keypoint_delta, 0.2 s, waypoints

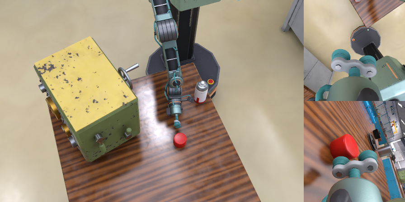R 112 1633 810, 8 24 -97, -24 -94 -25, 40. L 333 1118 1172, -3 100 -1, -86 -2 52, 40. Camera 2539, -1 86 51, 100 1 0

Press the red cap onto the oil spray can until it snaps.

R500516500501480490501477500 L500500500
